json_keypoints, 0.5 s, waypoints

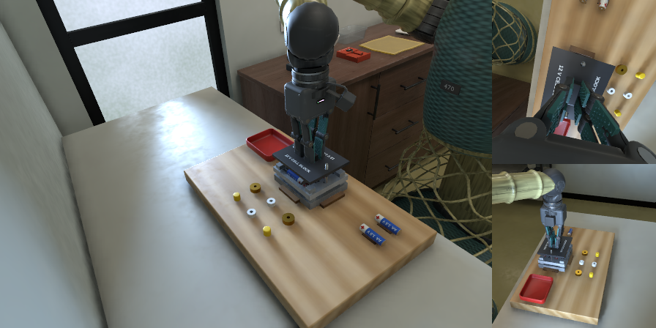R 710 120 129, 0 0 -100, 98 19 0, 13. Camera 982 591 504, -22 -77 -60, -93 35 -11
{"arm": {"points": [709.7, 119.5, 249.0, 693.3, 116.3, 129.0, 726.0, 122.8, 129.0]}}

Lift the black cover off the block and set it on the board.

{"arm": {"points": [754.5, 82.9, 294.8, 744.5, 81.0, 174.8, 764.3, 84.9, 174.8]}}
